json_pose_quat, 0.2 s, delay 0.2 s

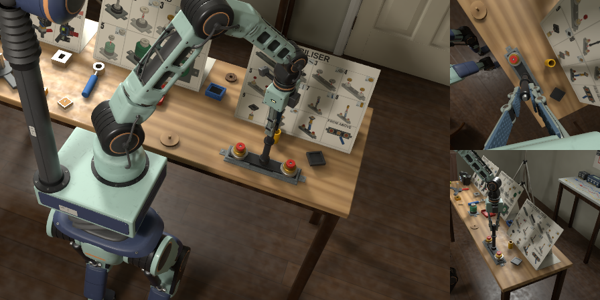R 379 -331 196, 1 0 -100, 96 -27 1, 21. Base. Camera -749 -426 1425, 62 13 -77, 32 -94 11
{"arm": {"position": [0.379, -0.331, 0.196], "rotation": [0.002, 0.798, 0.602, 0.004], "gripper": 0.021}, "base": [0.000, 0.000, 0.000]}

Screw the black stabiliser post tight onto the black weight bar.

{"arm": {"position": [0.378, -0.331, 0.196], "rotation": [0.001, 0.986, 0.169, -0.001], "gripper": 0.000}}
